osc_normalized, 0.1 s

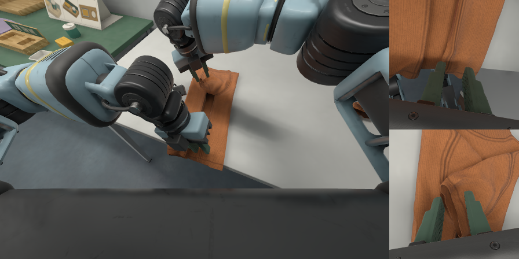R 623 -26 853, 20 -34 -92, 17 -91 38, 28. L 347 -16 840, -12 -43 -89, -25 -86 45, 24. Base. Head 0 60. Camera 217 0 1169, 50 0 -87, 0 -100 0

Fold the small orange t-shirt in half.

[0.004, 0.009, 0.043, 0.041, -0.017, -0.005, 0.49, 0.010, 0.017, 0.048, 0.023, -0.006, -0.006, 0.56, 0.000, 0.000, 0.000, 0.000, 0.000]
